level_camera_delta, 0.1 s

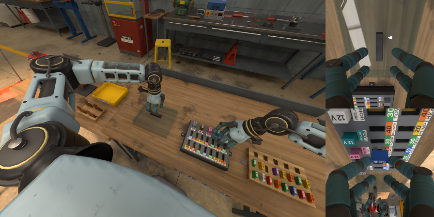R 250 472 203, -41 89 18, -41 0 -91, 25, tips 18 -20 131, 19 21 131, -19 15 129, -19 -15 129. L -37 474 365, 0 100 0, 42 0 91, 38, tips 19 27 131, 19 -27 131, -19 -27 131, -19 27 131. Base. Camera 587, 0 79 61, 100 0 0

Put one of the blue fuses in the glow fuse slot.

R438502532501500501485t500503500i500495499m500502501r500498501 L500500500500500500499t500500499i500500500m500500500r500500500 B500500500
